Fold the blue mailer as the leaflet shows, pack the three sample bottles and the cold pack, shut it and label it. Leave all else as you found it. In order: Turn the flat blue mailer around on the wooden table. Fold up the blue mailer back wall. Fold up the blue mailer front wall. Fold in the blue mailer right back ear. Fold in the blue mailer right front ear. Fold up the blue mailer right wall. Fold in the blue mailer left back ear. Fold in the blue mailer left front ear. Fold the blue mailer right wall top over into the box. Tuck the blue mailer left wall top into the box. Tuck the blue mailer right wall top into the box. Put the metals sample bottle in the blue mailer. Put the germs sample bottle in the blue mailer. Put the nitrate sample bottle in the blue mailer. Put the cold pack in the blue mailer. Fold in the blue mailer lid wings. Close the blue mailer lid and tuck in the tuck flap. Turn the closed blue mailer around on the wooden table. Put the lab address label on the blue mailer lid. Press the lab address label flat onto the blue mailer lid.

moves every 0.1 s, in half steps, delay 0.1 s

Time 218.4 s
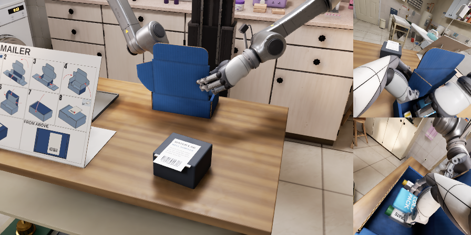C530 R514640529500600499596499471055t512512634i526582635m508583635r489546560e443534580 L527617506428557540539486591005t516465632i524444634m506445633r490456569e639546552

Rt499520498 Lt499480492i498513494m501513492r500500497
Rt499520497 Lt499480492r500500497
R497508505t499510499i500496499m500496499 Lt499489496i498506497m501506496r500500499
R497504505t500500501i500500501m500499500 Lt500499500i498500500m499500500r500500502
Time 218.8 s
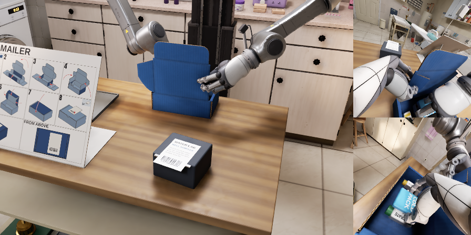C530 R514640529500600499596499471055t512512634i526583635m508583635r489546560e442534581 L527617506428557540539486591001t516464632i527447633m505447632r490456566e639546552

R499500504t500499500i500501500m500501500 Lt500500499i498499500m499499500
Rt500499500 Lt500501500i500499500m499499500
R500496502m500501500 L523502495i499499500m499499500
R500490502t500499500i500501500m500501500 L565502478t500499500i499499500m499499500
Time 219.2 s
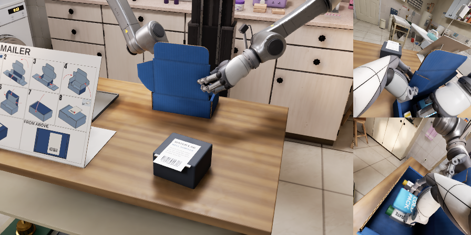C530 R513640530501600499596499471059t512510634i526584635m508585636r489546560e442533581 L528617505428556540539486591007t516467632i524444634m504444633r490456568e640544551

R495464507t499496500i500505500m500505500r500500501 L590498490493506495500t500502500i500495500m499495500
R490426519502502500500i500507500m500506500r500498505 L586494529481516488500t499507501i501487501m500487501r500500502
R468418535507514496500t500499500m499505500r500497507 L568494572471524479500t499508502i501486502m502485502
R433442551515532493500t500502500r500498507 L556494595466528476500i501489501r500500502
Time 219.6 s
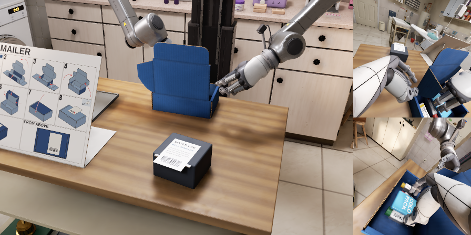C530 R512628532501600500595499469068t511506634i526590636m508590636r489545563e436521583 L546617507435565539545492589020t515471633i524435634m503435634r490456569e650533556

R405466556518542490500t501503500r500499506 L538498596464532475500t500501501m503495501
R393480555520544488500 L517502590462534475500m502498500r500501501
R392488541521544485500t500502500 L479506576462534475500t500498500
R399494517521544483500r500500501 L436512554464532475500m501499500
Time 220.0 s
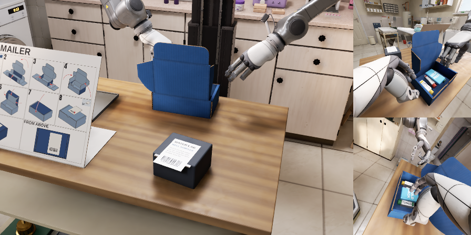C530 R492621544511599511581498441066t512509634i526591635m507592636r489543570e415516598 L554618526458586530564505577031t515474634i525427635m506427635r490457571e661538566

R402500498521544481500 L407516542464532475500
R402502490520544479500 L399518537462532475500
R425502493515534485500 L397520527469524480500
R465500499507516493500 L397526513483514489500e404544452
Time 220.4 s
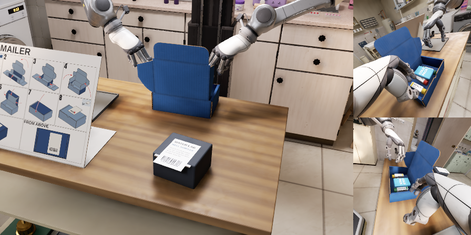C530 R471620544530593519556499417065t512510634i526591635m507592636r489543571e404518610 L535621534480597511582510557030t515473634i525427635m507427635r490457571e646550557

L403538496493506495500
L416552481
R502502502498500502500 L443558481
L476556493
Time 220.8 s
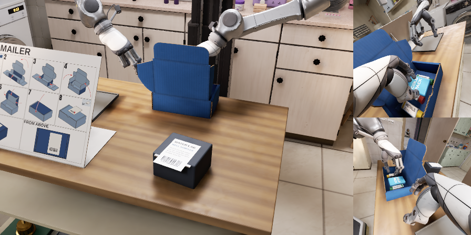C530 R469620543533592520553499415065t512510634i526591635m507592636r489543571e404518611 L515631532485599507585509553030t515473634i525427635m507427635r490457571e627560551

L498540500498500502500
L502518502
L504518501
hold
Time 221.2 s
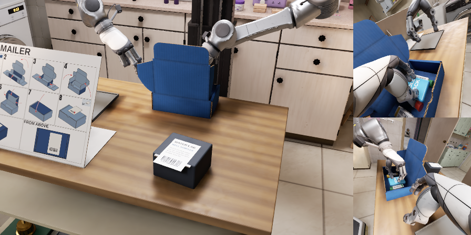C530 R469619544532593519553499415065t512510634i526591635m507592636r489543571e404518611 L513636532485599506585510552028t515471633i525427635m507427635r490457571e626563552

hold
Lt500502501
hold
R502502500
Lt499503501
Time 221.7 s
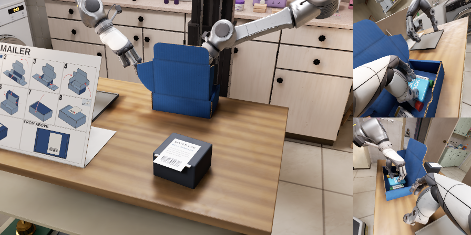C530 R469620544532593519553499415065t512510634i526591635m507592636r489543571e404519611 L513636532485599506585510552028t515471633i525427635m507427635r490457571e626562552

R502502500 Lt499503502
hold
hold
R499500464504516489500t500501500i499498500m500498500 Lt499504501
R497496425508534478500t501504500i499495500m500495500
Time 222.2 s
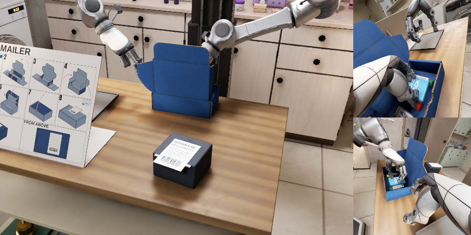C530 R469620543534592519552499414065t512510634i526591635m507592636r489543571e404520610 L513635532485599506585510552028t515471634i525427635m507427635r490457571e626562552

R496496413507540476500t501508500i500492500m500491500
R497498415507540476500t502510500i500495500m500495500 Lt499505501
R497498417507540476500t501504500i500496500m500495500
R502498420506540478500t501503500i500497500m500496500
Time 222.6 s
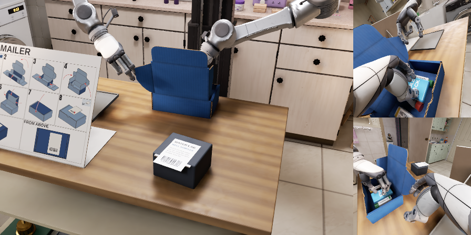C530 R469618524555583512525498403048t513519634i525582635m507584636r489543571e408529607 L513635532485599506585510552028t515471634i525427635m507427635r490457571e626562552

R528500437505530485500t500501500i500499500m500499500
R551500461502518489500t500507499i500498500m500497499r500500499 Lt499506501
R546498497t501513498i500496499m500494498r500500497
R531498530t500501500i501503500m500499500r500500501
